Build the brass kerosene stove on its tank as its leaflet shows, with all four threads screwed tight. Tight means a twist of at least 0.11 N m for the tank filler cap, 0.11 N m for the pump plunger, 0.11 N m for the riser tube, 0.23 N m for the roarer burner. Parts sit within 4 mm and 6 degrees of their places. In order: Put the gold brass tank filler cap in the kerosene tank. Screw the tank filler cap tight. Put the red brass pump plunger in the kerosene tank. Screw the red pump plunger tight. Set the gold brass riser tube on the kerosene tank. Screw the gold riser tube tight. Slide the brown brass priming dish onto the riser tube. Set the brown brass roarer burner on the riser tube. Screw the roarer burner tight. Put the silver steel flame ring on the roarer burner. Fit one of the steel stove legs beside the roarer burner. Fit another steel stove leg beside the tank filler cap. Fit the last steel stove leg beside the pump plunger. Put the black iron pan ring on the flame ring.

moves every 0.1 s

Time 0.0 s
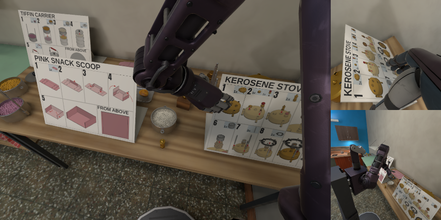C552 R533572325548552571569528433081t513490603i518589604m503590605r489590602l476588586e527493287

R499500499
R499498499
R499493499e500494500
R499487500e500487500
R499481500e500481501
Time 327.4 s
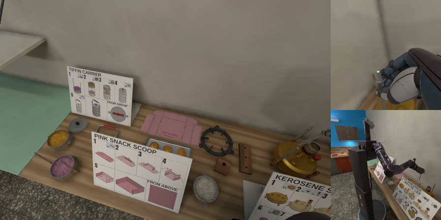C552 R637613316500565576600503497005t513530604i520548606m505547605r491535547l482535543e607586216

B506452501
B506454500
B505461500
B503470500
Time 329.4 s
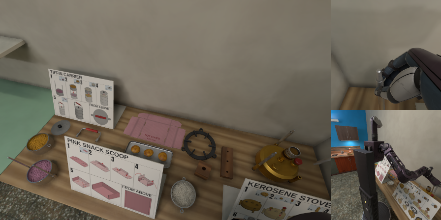C552 R654630302532574559586504449006t513530605i520548606m505547606r491536547l482535542e604591223

R500539495497518499500e492520523
R501534498498516498500e478536525
R498532499498513499500e462550526
R495531499499508500500e462544522
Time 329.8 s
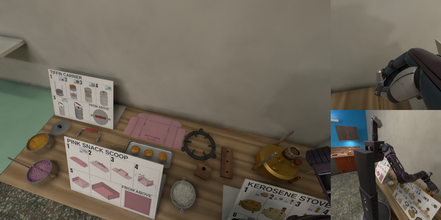C552 R655645300545576547572501430005t513530605i520548606m505547606r491536547l482535542e595606232

R495523500499504500500e476524514
R498510500e491509507
hold
hold
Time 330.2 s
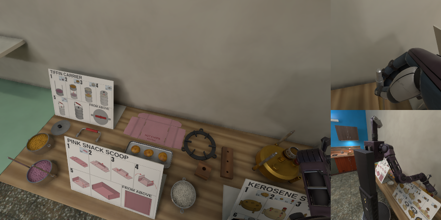C552 R654651300547576545569500428005t513530605i520548606m505547606r491536547l482535542e589612235

hold
hold
hold
hold
R499499499
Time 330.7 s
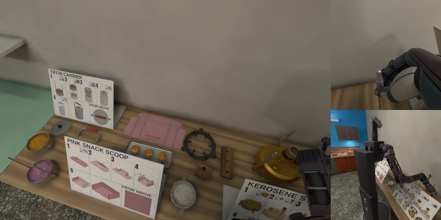C552 R654651300547576545569500428005t513530605i520548606m505547606r491536547l482535542e589612235

hold
R499498500
hold
R499499500500500499500
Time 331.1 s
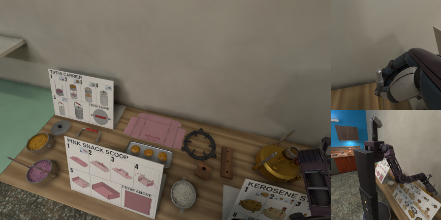C552 R654651299547576545569500428005t513530605i520548606m505547606r491536547l482535542e589612235

R498504499499500498500
R496508499498500496500e492507504
R496506500
hold
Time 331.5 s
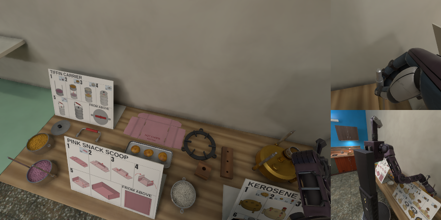C552 R654653299549575544569496428005t513530605i520548606m505547606r491536547l482535542e587614236

hold
hold
R499500500
R498502500
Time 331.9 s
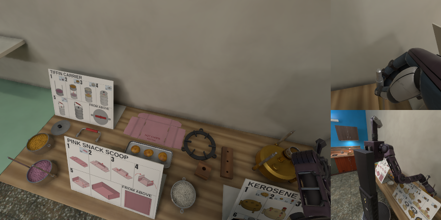C552 R654654299549575544569496428005t513530605i520548606m505547606r491536547l482535542e587614236

R497504500e494504503
R497505500e492506503
R498505500e493505504
R498505499e495504503
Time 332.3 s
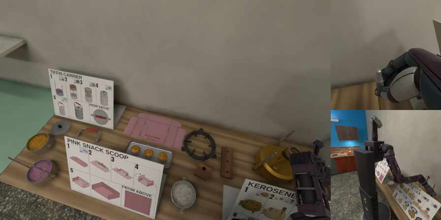C552 R653656299549575544569496428005t513530605i520548606m505547606r491536547l482535542e584616237

R498506499
R499506500
R499505501
R499505500
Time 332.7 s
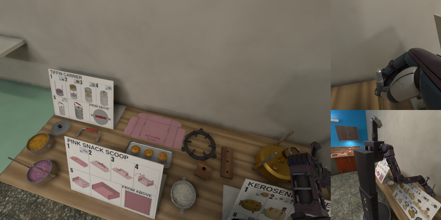C552 R653659299549575544569496428005t513530605i520548606m505547606r491536547l482535542e583617238

R498505500
R499505500
hold
hold
hold
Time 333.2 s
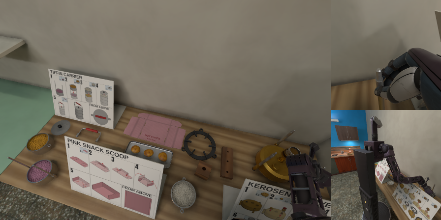C552 R653660299549575544569496428006t513530605i520549606m506547606r491536547l482535542e583617239

Rt501512496i499493498m500495498
Rt500505499i500498499m500498499
Rt500499500i500501500m500501500
Rt500497500i499503500m500503500
Rt500495500i500505500m500505500
R499500500t500488499i500511499m500513499r500500501l500500502
Rt500491500i500509500m500511500r500498505l500499502
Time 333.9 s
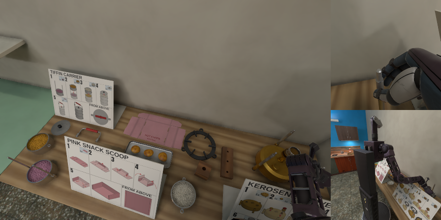C552 R653661299549575544569496428017t513524605i520555606m506553605r491536547l482535543e583617238

Rt500495500i500505500m500507500r500499504l501498505
Rr500498504l500499503
Rr500498503
Rr500499503l500500501
Rl501500501
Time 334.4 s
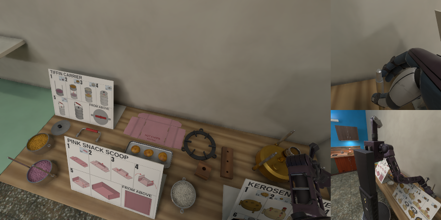C552 R653661299549575544569496428029t513519605i520560606m506560605r491533554l482533547e583617238

Rl501500501
Rr500500501l500500501
Rr500500501l500500501
R498499500l500500501
R495493497l500500501e495503496
R491485493l500500501e490506491
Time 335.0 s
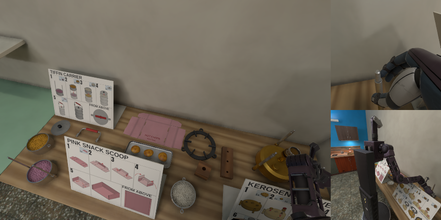C552 R652659298549575544569496428029t513519605i520560606m506560605r491533555l482533549e582617238

R484478493501496502500e484509486
R478475496501492504500t499497500i500504500m500504500e480510484
R472477500500487505500t499485500i500515500m500515500l501500501e478510485
R468482505499483505500e483506485
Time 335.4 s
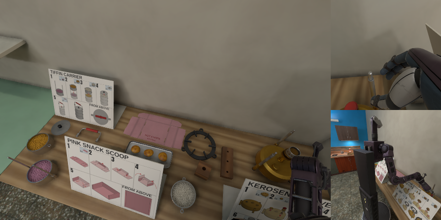C552 R643650297538578550579501438045t512511605i520569606m506568606r491533555l482533550e574621232

R466487508498481505500
R464490509498481505500
R463493510498481505500
R461494511498480504500
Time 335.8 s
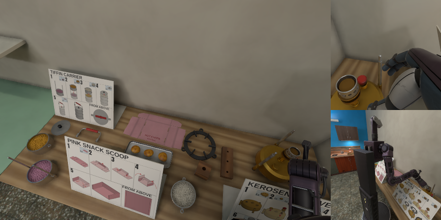C552 R627646301519581555592505461058t512504605i520575606m506574605r492533555l482533550e571621224

R460495513498480504500e504495485
R459495514498480504500e506494488
R459495516498480503500e506495493
R458495518497480502500e506496497
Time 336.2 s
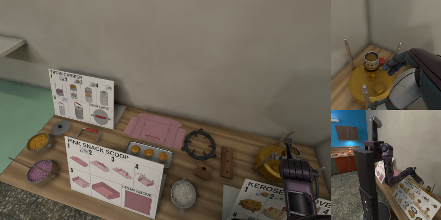C552 R610644307499583555599509488058t512504605i520575606m506575605r492533555l482533550e572620220

R458493520497480502500e513494502
R458492522497480502500e516494507
R461492523498482501500e514496513
R463491525498483500500e517495518
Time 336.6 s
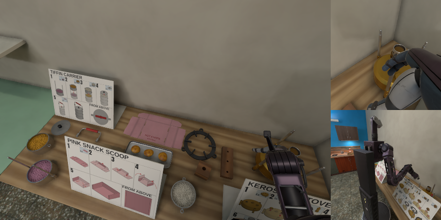C552 R593641315484585550599510514058t512504605i520575606m506575605r492533555l482533550e577618222

R466490526498485500500e547473524
R471490524498487500500e571449533
R476492520497489499500e566442540
R478493519497490499500e544452543
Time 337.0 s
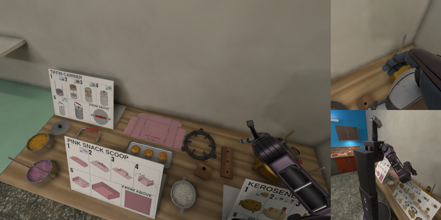C552 R581638324478587543595509531058t512504605i520575606m506575605r492533555l482533550e598603235

R478491520497490499500e528461544
R478491521497491499500e519466543
R486492516498494499500e511475530
R495496507499497500500
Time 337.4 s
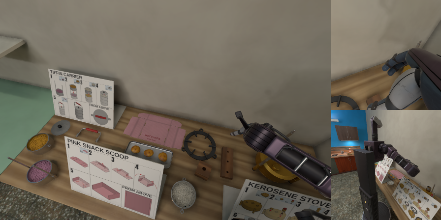C552 R575635330475589538591508541058t512504605i520575606m506575605r492533555l482533550e607590251

hold
hold
R499499500
hold
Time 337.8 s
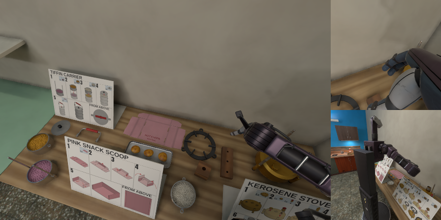C552 R575635331474589538591509541058t512504605i520575606m506575605r492533555l482533550e607589252

R499501501
R499506500e501506501
R499514500e501514501
R499522500e500522500
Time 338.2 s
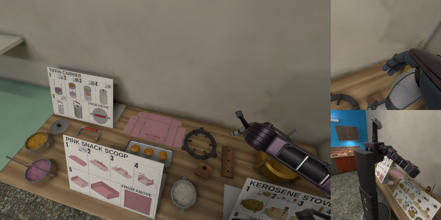C552 R575635331474589537591509541058t512504605i520575606m506575605r492533555l482533550e607588252

R499525500e499523499
R499525500e499523499
R499521500e500521500
R499513500e502515501
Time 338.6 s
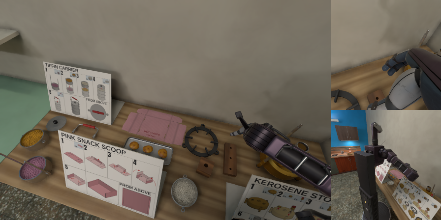C552 R575636331474589537591509541058t512504605i520575606m506575605r492533555l482533550e607589251

hold
hold
hold
hold
hold
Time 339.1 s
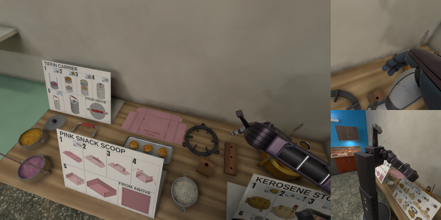C552 R575635331474589538591509541058t512504605i520575606m506575605r492533555l482533550e607589252

R494506507494498498500e503485522
R492512515489497497500e502475542
R493517523485497496500e495477550
R492522526484496496500e486489548
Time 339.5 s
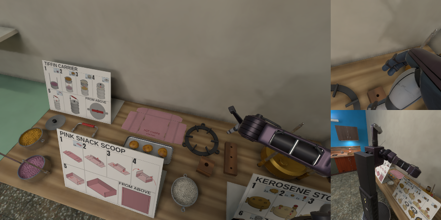C552 R573639335476594525590511542058t512504605i520575606m506575605r492533555l482533550e606583265

R488527529484494495500e478499547
R485532530484492496500e471504547
R482535531486490496500e467506544
R481537531489488496500e464510537
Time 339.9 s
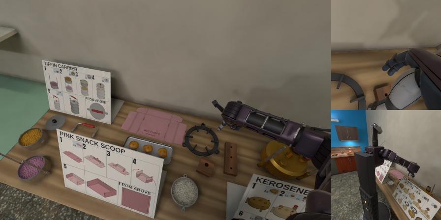C552 R568653347481598501586516549058t512504605i520575606m506575605r492533555l482533550e595583284

R482535530493486496500e463515529
R483531527496485497500e465515522
R488522522499487497500
R492513517501489497500
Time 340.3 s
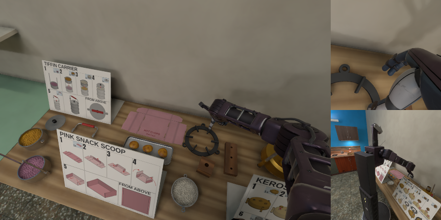C552 R562666358487599490576517563058t512504605i520575606m506575605r492533555l482533550e581589294

R496512510501490498500
R498515504501491498500
R499512501501494498500
R499505499
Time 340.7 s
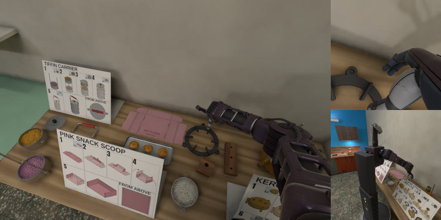C552 R561671361491599489568514572058t512504605i520575606m506575605r492533555l482533550e577591295

hold
R499500498
R499501499
R499507499
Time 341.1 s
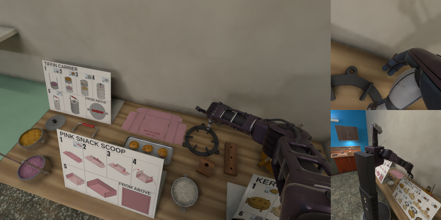C552 R561671361491599490568514572058t512504605i520575606m506575605r492533555l482533550e576592295

R499515498
R499521498
R499523498
R499521498
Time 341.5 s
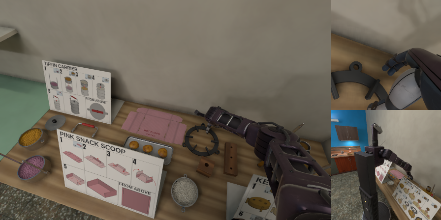C552 R561679361491599489568514572058t512504605i520575606m506575605r492533555l482533550e572596295

R499518498
R499515499
R500513499
R499508499
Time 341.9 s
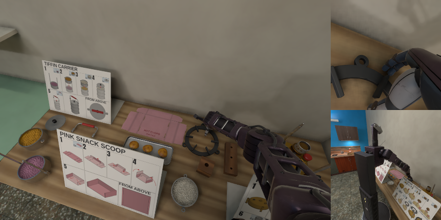C552 R561686361491599489568514572058t512504605i520575606m506575605r492533555l482533550e566600295

R499503499
hold
hold
R499502499t501503500i500497500m500498500
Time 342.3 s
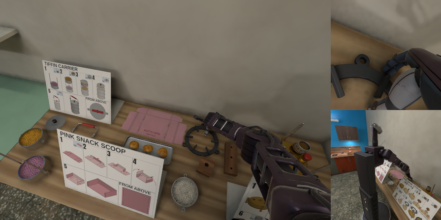C552 R561687361491599490568513572058t512504605i520574606m506574605r492533555l482533550e565600296

hold
Rt500499500i500501500m500499500
Rt500507500i500495500m500495500r500501499l500500499
Rt501518499i499490500m500490499r500500498l500500498
Rt502532494i499483499m499484497r500500497
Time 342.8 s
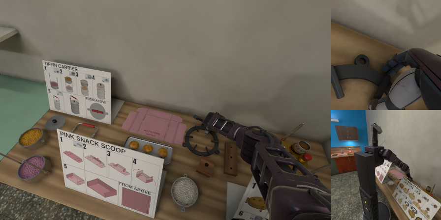C552 R561687361492599491568513572046t513511605i520572605m505569605r492534554l482533549e565600296

Rt503537487i498477496m499480494l500500498
Rr500500498l501500498
Rt504536485i499478495m500478493r500500498
Ri499479495r500500498l501500498
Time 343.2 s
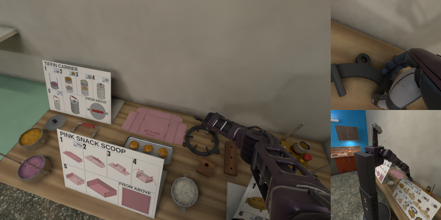C552 R561687361492599490568513572035t513516604i520564605m505564604r492533551l483533547e565600295

Rr500500498
Rt503537484i498481495r500500498l500500498
hold
R499498499
R499492499r500501499l500501499
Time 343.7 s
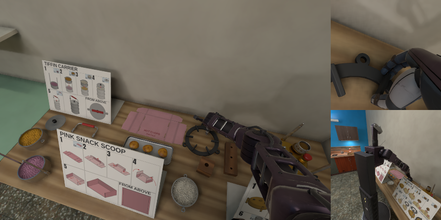C552 R561687361492599490568513572035t513516604i521564605m506564605r492533549l482533544e565600295

R499487499
R499482499
R499481499
R499480499r500501499l500501499
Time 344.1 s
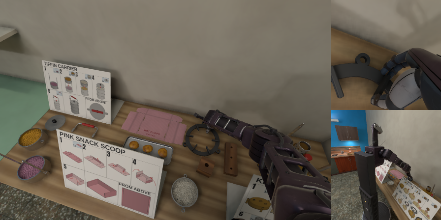C552 R561681361492599491568512572036t513515605i521564605m506564605r492534548l482534544e570598294

R500475499
R500471498498500502500
R503467497
R506463496497500502500t504538484r499501499
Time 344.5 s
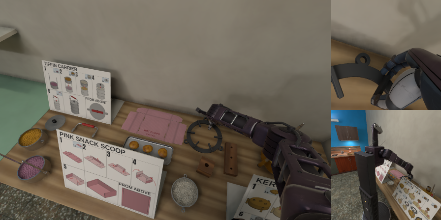C552 R562671360492599490568513572036t513515605i521564605m506564605r492535547l482535543e577593293

R510459496496501502500
R513459494496501502500e524477497
R517460492496501502500e525476495
R520462490e526476491
